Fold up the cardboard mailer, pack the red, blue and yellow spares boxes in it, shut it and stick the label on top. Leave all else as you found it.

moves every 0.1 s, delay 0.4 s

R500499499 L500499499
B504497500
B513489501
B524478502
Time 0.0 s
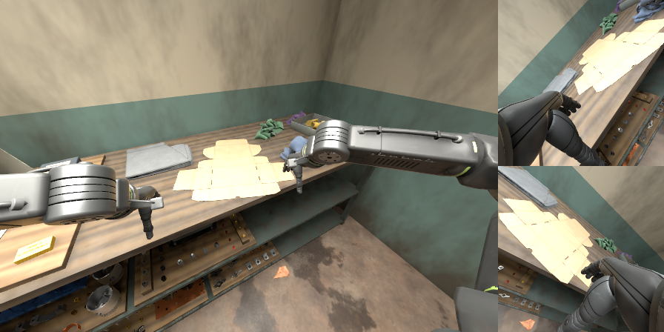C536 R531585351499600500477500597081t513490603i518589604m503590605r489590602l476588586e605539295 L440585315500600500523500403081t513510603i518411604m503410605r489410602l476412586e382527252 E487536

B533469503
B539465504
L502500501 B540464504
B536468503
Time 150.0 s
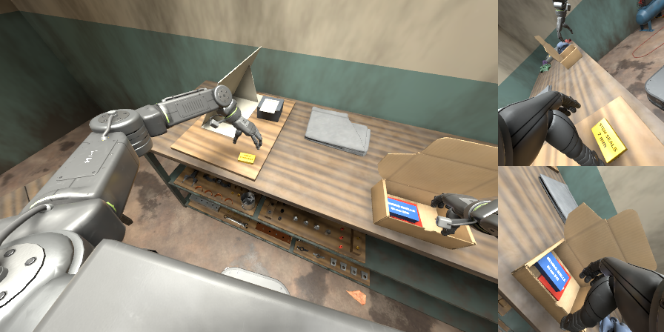C553 R625610292527596490536500593066t512500604i517579605m503579605r489579603l477580590e624552203 L494623370500600500404500526081t512511603i518411604m503410605r489410602l476412585e425566323 E515553

L499519499
hold
hold
hold
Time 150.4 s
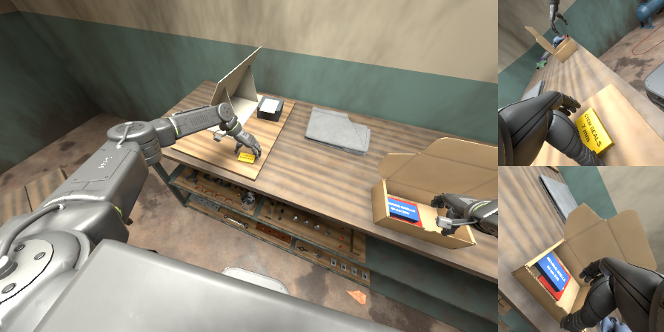C553 R625610292527596490536500593066t512500604i517579605m503579605r489579603l477580590e624552203 L494637370500600499403500526081t512511603i518411604m503410605r489410602l476412585e429573322 E515553

Lt500493501i500506501m500503500r500502500l500502501
Lt500491501i500509501m500506500r500505500l500504502
Lt500492501i500508501
Lt500494500i500506500m500506500r500504500
Lt500494500i500506500m500506500r500504500l500502501
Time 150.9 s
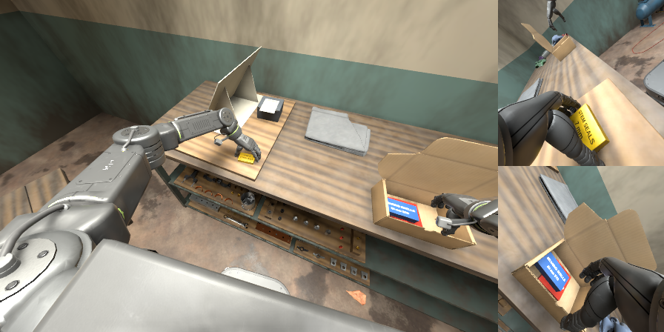C553 R625610292527596490536500593066t512500604i517579605m503579605r489579603l477580590e624552203 L494641370500600500403500526081t512511603i518411604m503410605r489410602l476412585e430576321 E515553

Lt500499500i500501500m500506501r500504500l500506503
Lm500506500r500504500l500510504
Lm500506500r500504500l500514503
Lm500506500r500504500
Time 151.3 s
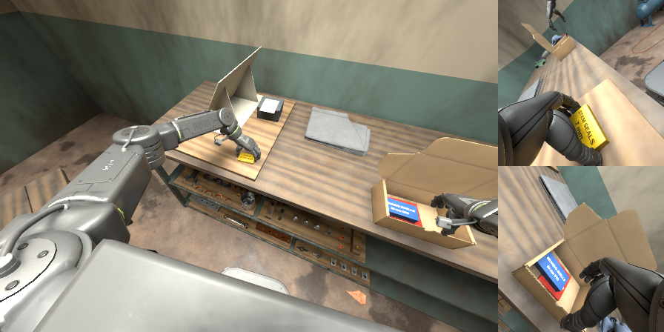C553 R625610292527596490536500593066t512500604i517579605m503579605r489579603l477580590e624552203 L494641370500600500403500526070t512501604i517421605m503416605r489416602l477416587e430576321 E515553

Lt500494501i500503501m500501501r500507500l500500501
Lt500484501i500508501m500503501l500495500
Lt501475500i500512501m500505501r500502500
Lt501473499i500513500m500506500r501502500
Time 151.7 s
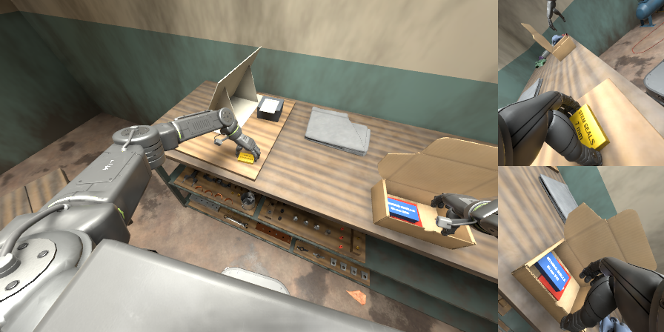C553 R625610292527596490536500593066t512500604i517579605m503579605r489579603l477580590e624552203 L494641370500600500403500526069t513502604i518420605m503421605r489420602l477426591e430576321 E515553

Lm500507500r501503500
Lt500475498
hold
L499499499
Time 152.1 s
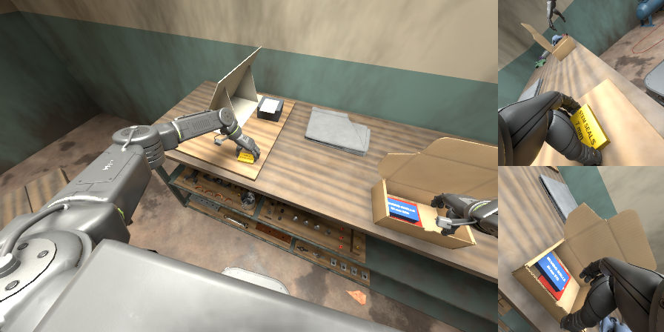C553 R625610292527596490536500593066t512500604i517579605m503579605r489579603l477580590e624552203 L494641370500600500403500526065t513500605i518422606m503421605r489423602l477427592e430576321 E515553

L499491499
L500480499
L500468499
L499460499
L499455499e490476503
L499452499
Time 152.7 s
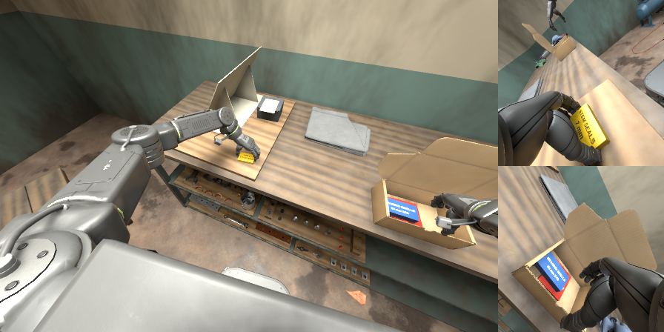C553 R625610292527596490536500593066t512500604i517579605m503579605r489579603l477580590e624552203 L494639369500600500403500525065t513499605i518422605m503421605r489423602l477428593e430575321 E515553

L499450499
L499451499
L500464499
hold
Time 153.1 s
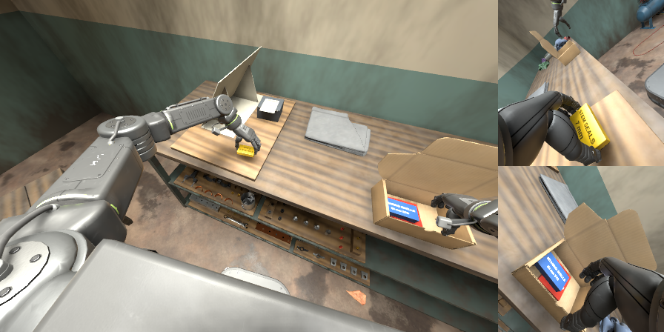C553 R625610292527596490536500593066t512500604i517579605m503579605r489579603l477580590e624552203 L494626370500600500403500525065t513498605i518422605m503421605r489423602l477428592e426570322 E515553

L499493499
hold
Lt499476498i499514500
hold
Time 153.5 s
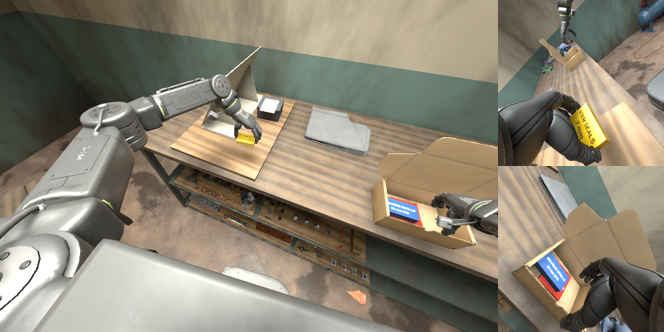C553 R625610292527596490536500593066t512500604i517579605m503579605r489579603l477580590e624552203 L494611370500600500403500526065t513498605i518422605m503421605r489423602l477427592e424562323 E515553

L497499492
L493499477
L489500462e468497488
L487500453e461496483
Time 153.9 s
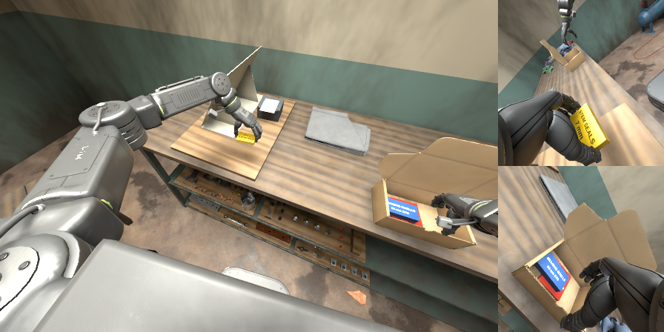C553 R625610292527596490536500593066t512500604i517579605m503579605r489579603l477580590e624552203 L494610369500600500403500526065t512499604i518422605m503421605r489423602l477427592e424561323 E515553

L488499456500500499500t502476499r502504500e466496484
L492499471
R499499500
hold
